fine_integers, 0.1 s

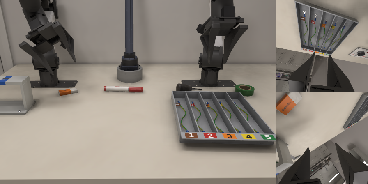R 213 -197 123, 59 46 -67, -18 88 45, 75. L 263 250 154, 46 -1 -89, -1 100 -1, 40. Camera 924 21 344, -92 1 -40, 1 100 0
21347,-19662,12315,-225,23908,6477,7500,26285,25039,15420,-214,26590,-146,3977

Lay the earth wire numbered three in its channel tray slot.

done
